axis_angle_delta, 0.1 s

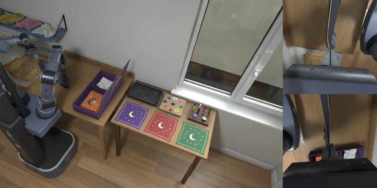R 371 -140 368, 17 14 -98, 98 2 18, 2. L 367 132 366, 17 0 -98, -98 -1 -17, 2. Base. Camera -639 -1207 1564, 64 21 -74, 39 -92 7

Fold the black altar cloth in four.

right position: 0.0 0.1 0.2; rotation: -0.78 0.46 0.42 0.1; gripper: 0.0
left position: 0.0 -0.1 0.1; rotation: 0.95 -0.05 0.30 0.2; gripper: 0.0
base: 0.0 0.0 0.0
